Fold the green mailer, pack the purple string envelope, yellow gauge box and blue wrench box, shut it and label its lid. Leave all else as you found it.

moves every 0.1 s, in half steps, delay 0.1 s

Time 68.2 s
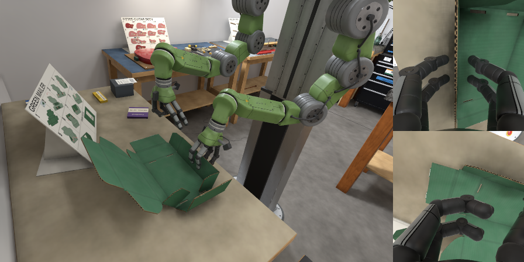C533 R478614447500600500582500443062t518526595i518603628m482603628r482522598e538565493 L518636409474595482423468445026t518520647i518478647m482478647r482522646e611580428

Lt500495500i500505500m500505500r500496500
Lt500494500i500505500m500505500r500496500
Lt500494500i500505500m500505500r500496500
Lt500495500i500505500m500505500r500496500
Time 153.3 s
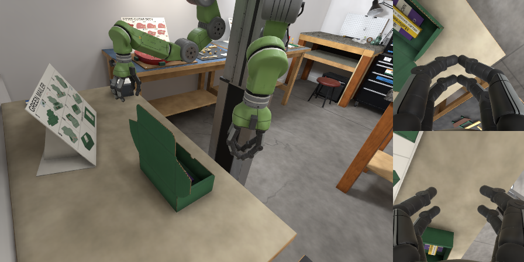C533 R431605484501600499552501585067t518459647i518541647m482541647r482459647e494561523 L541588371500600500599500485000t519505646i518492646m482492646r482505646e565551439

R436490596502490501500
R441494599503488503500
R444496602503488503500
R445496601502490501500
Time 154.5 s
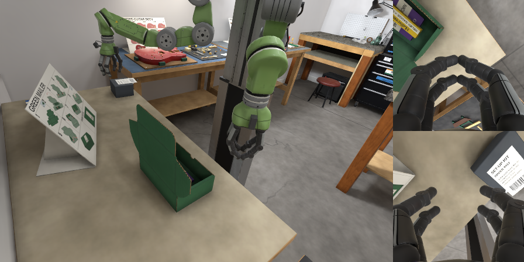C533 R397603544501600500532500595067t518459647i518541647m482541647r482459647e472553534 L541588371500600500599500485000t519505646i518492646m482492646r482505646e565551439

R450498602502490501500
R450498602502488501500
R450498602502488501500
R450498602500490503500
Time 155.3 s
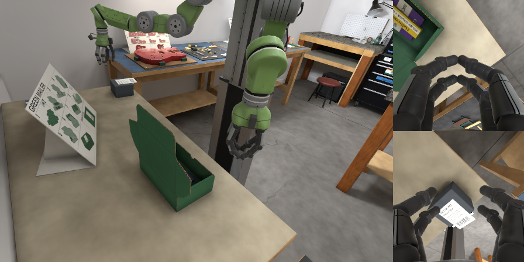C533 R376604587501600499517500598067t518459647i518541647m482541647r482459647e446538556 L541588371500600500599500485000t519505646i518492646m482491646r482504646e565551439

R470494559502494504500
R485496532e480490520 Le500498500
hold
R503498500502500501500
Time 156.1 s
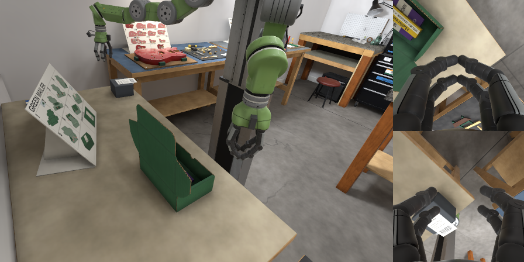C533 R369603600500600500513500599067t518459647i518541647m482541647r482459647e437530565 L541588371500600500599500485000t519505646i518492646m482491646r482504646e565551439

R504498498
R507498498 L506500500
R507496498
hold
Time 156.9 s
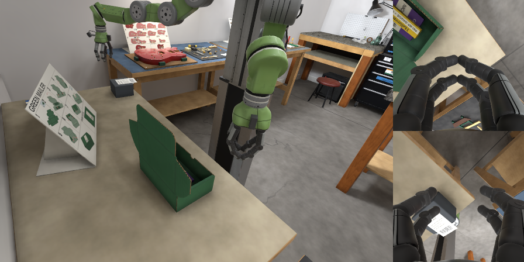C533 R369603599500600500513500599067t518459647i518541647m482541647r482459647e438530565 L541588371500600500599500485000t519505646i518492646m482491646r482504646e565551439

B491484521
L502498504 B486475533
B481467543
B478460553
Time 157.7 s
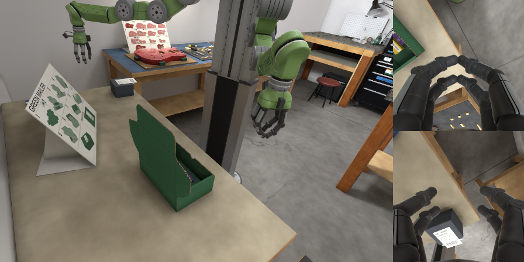C533 R343603580500600500488500599067t518459647i518541647m482541647r482459647e420530564 L567588403500600500599500510000t519505646i518492646m482491646r482504646e572551471

B469439580
B469439580
B469441578
B470443575
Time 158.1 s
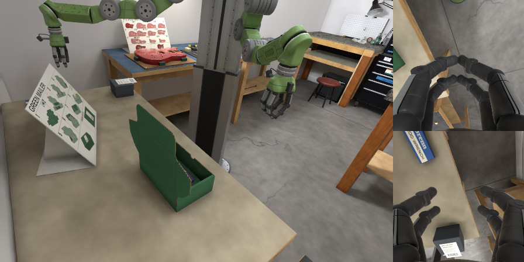C533 R321603554500600500462500593067t518459647i518541647m482541647r482459647e398530557 L583588441500600500593500536000t519505646i518492646m482491646r482504646e571551512

B472447570
B474452564
B477457557
B480464547
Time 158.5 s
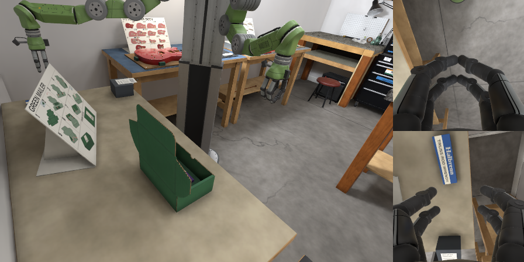C533 R310603531500600500445500584067t518459647i518541647m482541647r482459647e385531549 L589588470500600500585500553000t519505646i518492646m482491646r482504646e563551537

B484473537
B489481526
B494489515
hold
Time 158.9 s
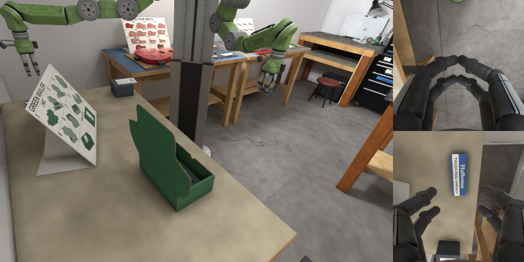C533 R306603521500600500439500579067t518459647i518541647m482541647r482459647e380531545 L590588484500600500580500560000t519505646i518492646m482491646r482504646e559551548

hold
hold
hold
hold
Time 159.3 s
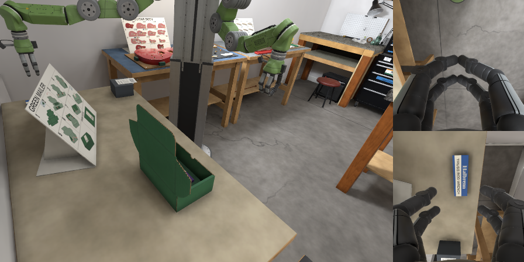C533 R307603520500600500438500579067t518459647i518541647m482541647r482459647e380530545 L591589483500600500580500560000t519505646i518492646m482491646r482504646e559551548

hold
hold
hold
hold
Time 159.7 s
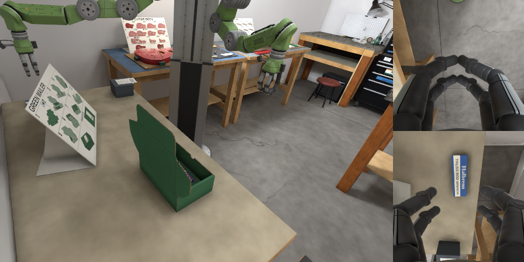C533 R307603521500600500439500579067t518459647i518541647m482541647r482459647e380530545 L590588483500600500580500560000t519505646i518492646m482491646r482504646e558551548

hold
R503504503e498506499 L503506503e500506500
R502518504e497518500 L500518503e500520500
R502532504e498534499 L500534503e500534500
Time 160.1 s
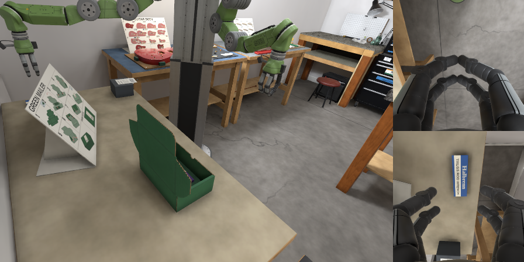C533 R307604521500600500438500579067t518459647i518541647m482541647r482459647e380531545 L590589483500600500580500560000t519505646i518492646m482491646r482504646e558552548

R502544501e498542499 L502546501e500544500
R503554500e498548499 L502556501e500552500
R504554501e498550499 L502556501e500554500
R503544503e500546500 L503548503e500548500
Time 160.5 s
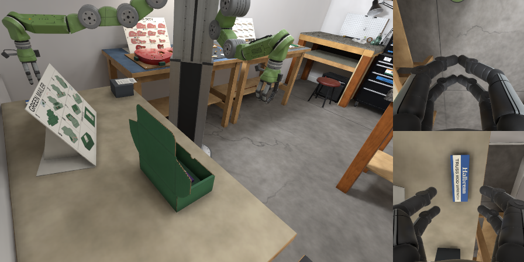C533 R307615521500600500439500579067t518459647i518541647m482541647r482459647e380539545 L590600483500600500580500560000t519505646i518492646m482491646r482504646e558561548

R500540503e500544500 L503544503e500544500
R503542503e498544499 L503544503e500544500
R503540503e500542500 L502542501e500542500
R502536501e498540499 L502538501e500540500
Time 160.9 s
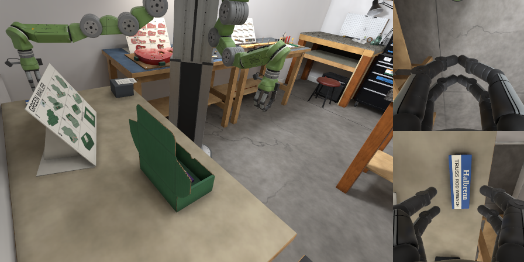C533 R307625521500600500439500579067t518459647i518541647m482541647r482459647e380549545 L590610483500600500580500560000t519505646i518492646m482491646r482504646e558571549

R502538501e498542499 L502542501e500542500
R502536501e500542500 L502540501e500542500
R503526503e500538500 L503528503e501534498
R503512503e500522500 L503512503e501518498
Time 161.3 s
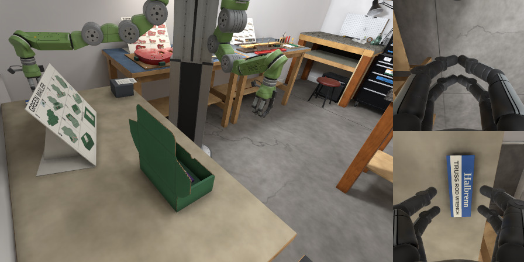C533 R307633521500600500438500579067t518459647i518541647m482541647r482459647e380558545 L590618483500600500580500560000t519505646i518492646m482491646r482504646e558580549

Le501506498
hold
L502502501
hold
hold
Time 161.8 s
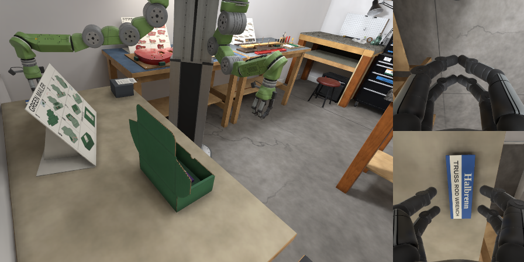C533 R307634521500600500438500579067t518459647i518541647m482541647r482459647e380561545 L590619483500600500580500560000t519505646i518492646m482491646r482504646e558582548

R503486503
R502470504e502504501
R502480507e500508503
R502504507
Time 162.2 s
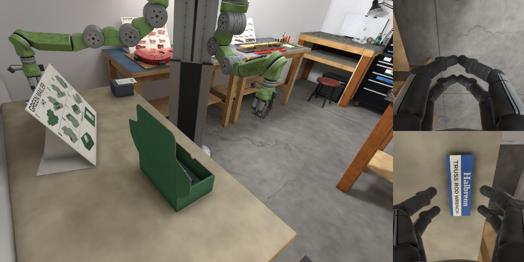C533 R307630521499600500438500579067t518459647i518541647m482541647r482459647e380562545 L590619483500600500580500560000t519505646i518492646m482491646r482504646e558582548

R503522505501502498500
R502528501
R502520501
hold
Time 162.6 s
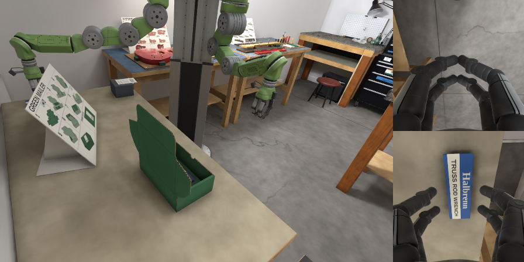C533 R307636522500600501439500579067t518459647i518541647m482541647r482459647e379563545 L590619483500600500580500560000t519505646i518492646m482491646r482504646e558582548

hold
hold
hold
R500516503
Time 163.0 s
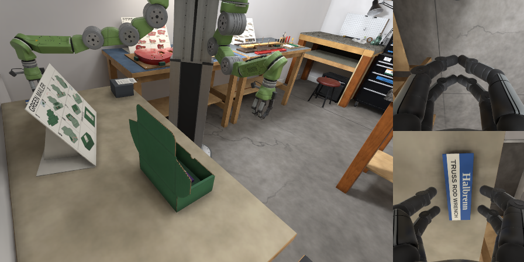C533 R307636522500600500439500579067t518459647i518541647m482541647r482459647e380563546 L590619483500600500580500560000t519505646i518492646m482491646r482504646e558582548

R496536505
R499542504
R500534503
R502520501
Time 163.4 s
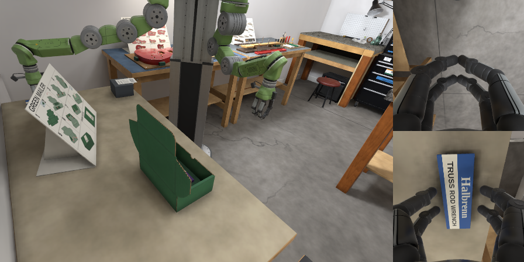C533 R306644522501600501439500579067t518459647i518541647m482541647r482459647e377562545 L590619483500600500580500560000t519505646i518492646m482491646r482504646e558582548

R502504501499500502500
Rr500499500
hold
Rt500503500i500497500m500497500r500503500
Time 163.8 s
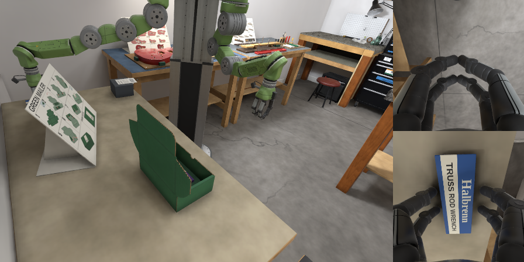C533 R306644522500600500439500579067t518459647i518541647m482541647r482459647e377562545 L590619483500600500580500560000t519505646i518492646m482491646r482504646e558582548

Rt500509500i500492500m500492500r500509500
Rt500512500i500488500m500488500r500512500
Rt500512500i500488500m500488500r500512500
Rt500504499i500495499m500494499r500506499
Rt500514496i500479494m500479494r500521494
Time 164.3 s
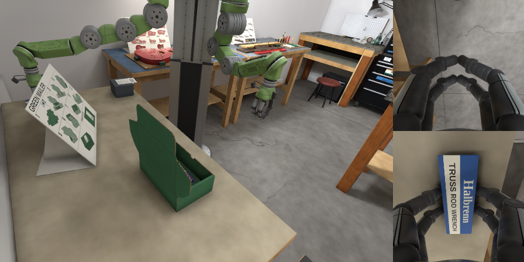C533 R306644522500600500439500579047t518470647i518532647m482532647r482469647e377562545 L590619483500600500580500560000t519505646i518492646m482491646r482504646e558582548

Rt500527490i500461484m500462484r500538484
Rt500535484i500452475m500452475r500548475
R503494503t501534485i500453476m500454476
R503474503
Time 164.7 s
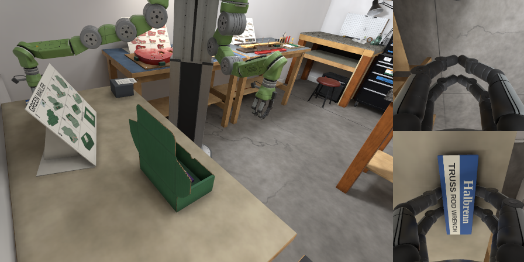C533 R306645522500600500439500579042t518472646i518530646m482529646r482471646e377562545 L590619483500600500580500560000t519505646i518492646m482491646r482504646e558582548

R502448501t500532486r500545477
R502418501
R504406501
R504432501
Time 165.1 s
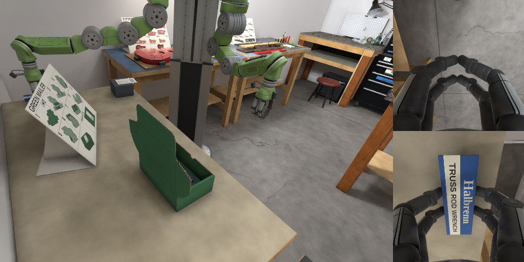C533 R306633522499600500439500579042t518472646i518530646m482529646r482471646e380562546 L590619483500600500580500560000t519505646i518492646m482491646r482504646e558582548

hold
hold
hold
R503496503
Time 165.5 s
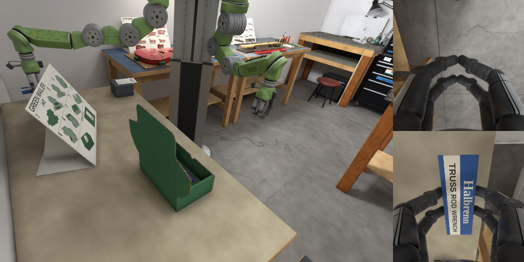C533 R306627522500600500439500579042t518472646i518530646m482529646r482471646e379560546 L590619483500600500580500560000t519505646i518492646m482491646r482504646e558582548

R503488503e500490500 L503492503e499488502
R503476503e497478500 L503480503e499474502
R503462503e498462499 L503464503e500462500
R505452504e500454500 L502454501e500454500
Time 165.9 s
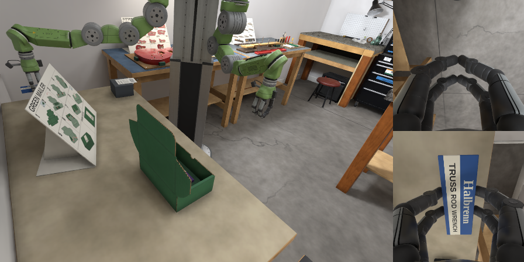C533 R306624522500600500439500579042t518472646i518530646m482529646r482471646e380556546 L590616483500600500580500560000t519505646i518492646m482491646r482504646e558578548

R503440503e500448500 L502442501e501446498
R502440501e498448499 L502442501e501446498
R502444501e498450499 L503448503e500448500
R503452503e498452499 L503456503e500454500
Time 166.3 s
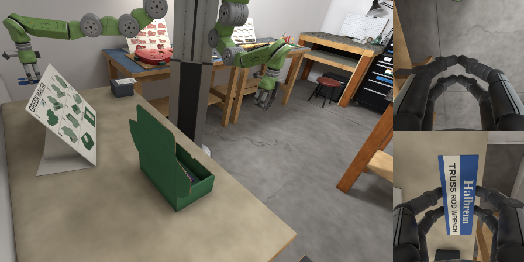C533 R306614522500600500439500579042t518472646i518530646m482529646r482471646e380548546 L590605483500600500580500560000t519505646i518492646m482491646r482504646e558569548

R503454503e500454500 L502456501e500456500
R503454503e498454499 L502456501e500456500
R503452503e498454499 L502456501e500456500
R503452503e498454499 L503456503e500454500
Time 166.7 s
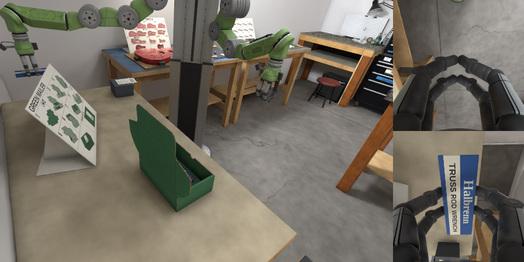C533 R306604522500600500439500579042t518472646i518530646m482529646r482471646e380538546 L590596483500600500580500560000t519505646i518492646m482491646r482504646e558559548

R503458503e498456499 L503460503e500458500
R503468503e498462499 L503470503e499468502
Re498478499 Le500484500
L502496501
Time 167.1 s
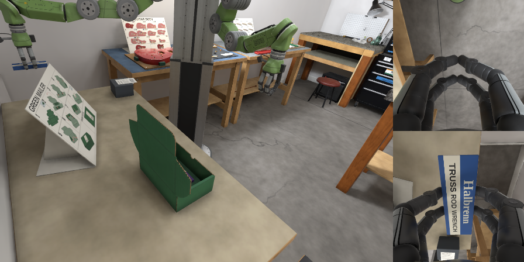C533 R306596522500600500439500579042t518472646i518530646m482529646r482471646e380529546 L590588483500600500580500560000t519505646i518492646m482491646r482504646e558551548

hold
R502494501
hold
hold
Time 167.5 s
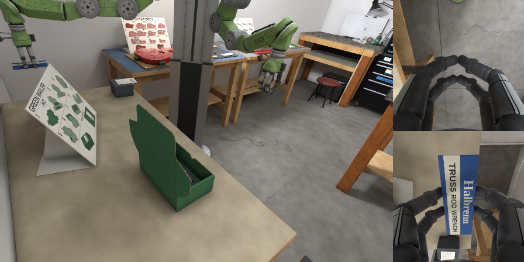C533 R306596522500600500439500579042t518472646i518530646m482529646r482471646e380528546 L590587483500600500580500560000t519505646i518492646m482491646r482504646e558550548

B501503498
B504508493
B507515487
B510522481
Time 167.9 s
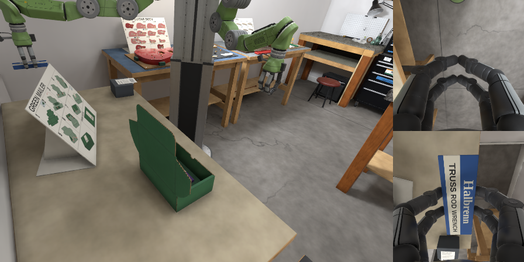C533 R307596524500600500440500580042t518472646i518530646m482529646r482471646e382528547 L590587481501600500581500559000t519505646i518492646m482491646r482504646e561550546

B513529475
B517535469
B520541464
B522546459
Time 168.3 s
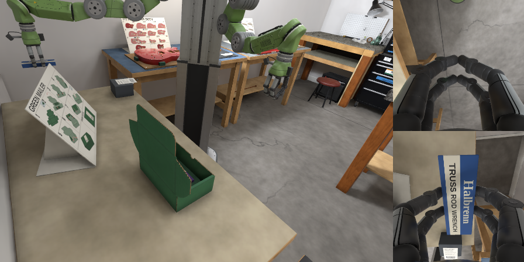C533 R314596531500600500446500584042t518472646i518530646m482529646r482471646e389529549 L594587470500600500584500554000t519505646i518492646m482491646r482504646e568550537

R503498500 B524551455
B527555452
B529559448
B531561446
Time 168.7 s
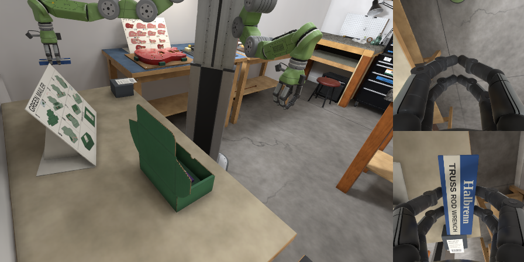C533 R328596544500600500457500590042t518472646i518530646m482529646r482471646e405528552 L598587447500600500591500542000t519505646i518492646m482491646r482504646e581550517

B532564443
B533565443
B533566442
B533567441
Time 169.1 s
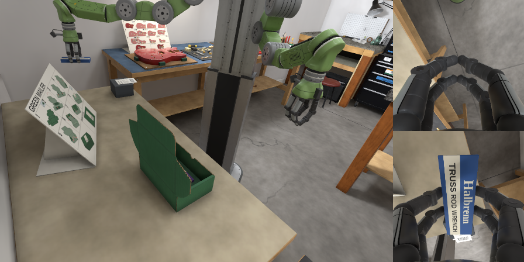C533 R352596558500600500474500597042t518472646i518530646m482529646r482471646e431528552 L599587413500600500597500525000t519505646i518492646m482491646r482504646e596550482

B533566442
B532564444
B531561445
B529559447
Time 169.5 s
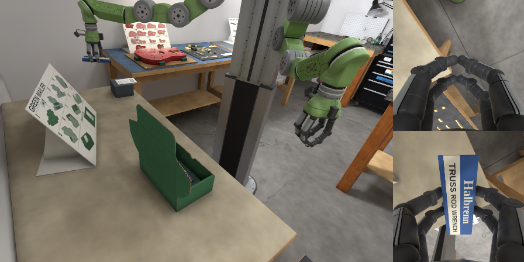C533 R373595567500600500489500599042t518472646i518530646m482529646r482471646e448528549 L596587387500600500599500510000t519505646i518492646m482491646r482504646e602550459

B528556451
B526552455
B523547459
B520541463
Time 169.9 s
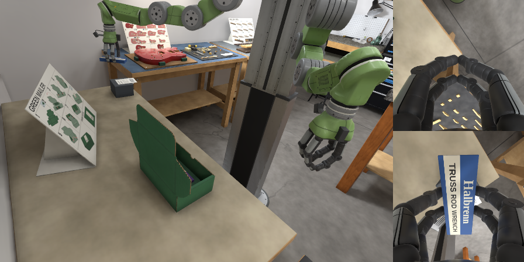C533 R396595572500600500505500600042t518472646i518530646m482529646r482471646e469528543 L587588359500600500600500494000t519505646i518492646m482491646r482504646e605550427

B517536468
B514530474
B511524479
B507516486
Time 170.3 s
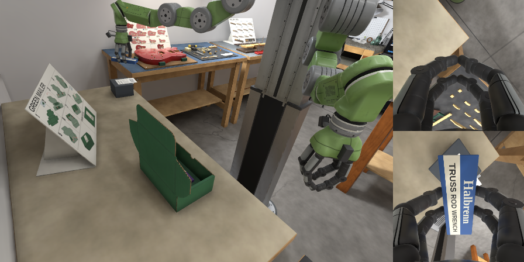C533 R408595574500600500513500599042t518472646i518530646m482529646r482471646e477528539 L581588345500600500599500486000t519505646i518492646m482491646r482504646e605550414

B504509492
hold
R502500504
hold
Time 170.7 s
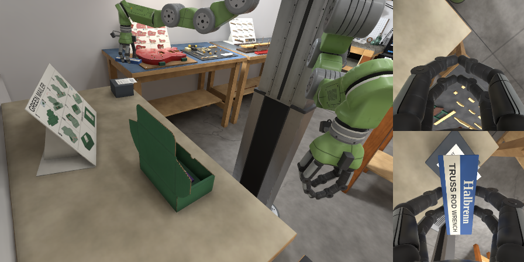C533 R412595574500600500516500599042t518472646i518530646m482529646r482471646e480528537 L579588341500600500599500483000t519505646i518492646m482491646r482504646e604550409

hold
hold
hold
hold
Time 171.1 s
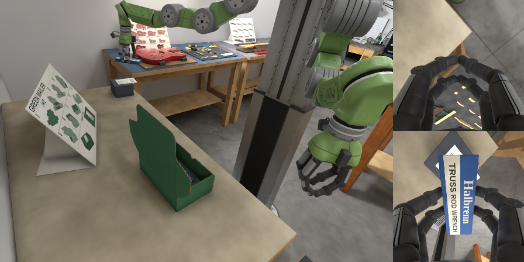C533 R412596575500600500516500599042t518472646i518530646m482529646r482471646e480528537 L578587341500600500599500483000t519505646i518492646m482491646r482504646e604550409

hold
hold
R514498475500502500500
R524496444500506500500
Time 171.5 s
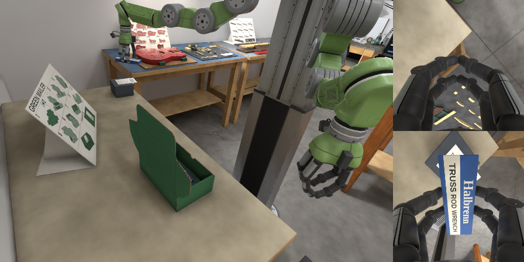C533 R412596574500600500516500599042t518472646i518530646m482529646r482471646e480528537 L579587341500600500599500483000t519505646i518492646m482491646r482504646e604550409

R536498415500510500500
R541496400500512500500
R547498393500512500500
R544498393498512499500
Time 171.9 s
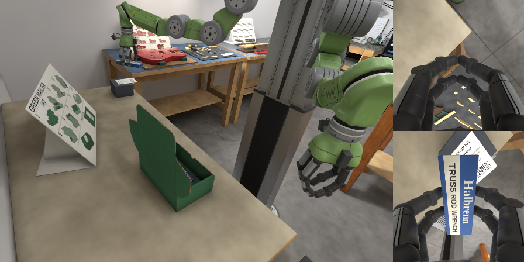C533 R418596559499600500522500598042t518472646i518530646m482529646r482471646e488539527 L579587341500600500599500483000t519505646i518492646m482491646r482504646e604550409

R543500395498512496500
R543498395498512496500
R543498395498512499500
R544498393498512499500
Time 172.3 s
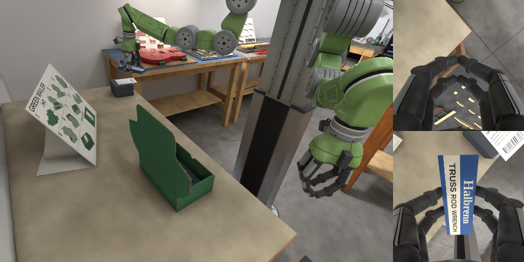C533 R427595534499600501531500595042t518472646i518530646m482529646r482471646e502548512 L579587341500600500599500483000t519505646i518492646m482491646r482504646e604550409

R546498392498512499500
R546498392498512499500
R546500394500512497500
R546502394500512497500
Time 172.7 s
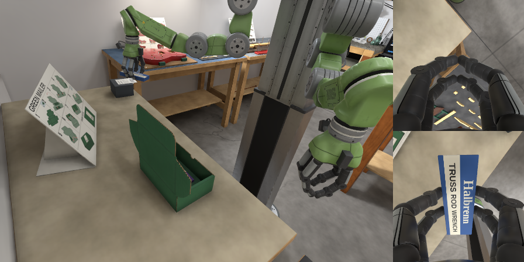C533 R435595514499600501538500592042t518472646i518530646m482529646r482471646e510551505 L579587341500600500599500483000t519505646i518492646m482491646r482504646e604550409

R547504396498512499500
R550506398498512499500
R555508399498512499500
R558512402498512499500
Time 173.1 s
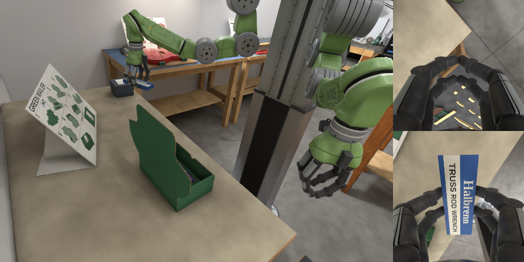C533 R445597490499600501547499588042t518472646i518530646m482529646r482471646e521556497 L579587341500600500599500483000t519505646i518492646m482491646r482504646e604550409

R562516403498512499500
R564518407498512499500e539516486
R565518409498512499500e536512489
R567520410498510499500
